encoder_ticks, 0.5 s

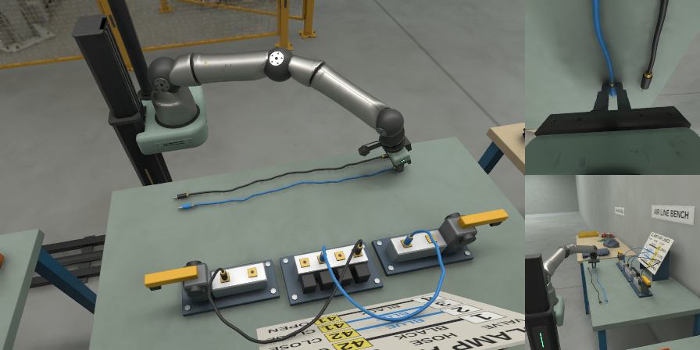R joints 15 77 -54 44 -105 -62 122, 738 -375 15, 40 0 -91, -1 100 0, 13. Torso joints 521. Base. Camera 201 -990 821, 9 64 -76, 98 -18 -3
2214,2928,1431,2546,856,1341,3434,13,521,0,0,2048

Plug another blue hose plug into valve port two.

2196,2860,1409,2628,839,1327,3355,0,521,0,0,2048
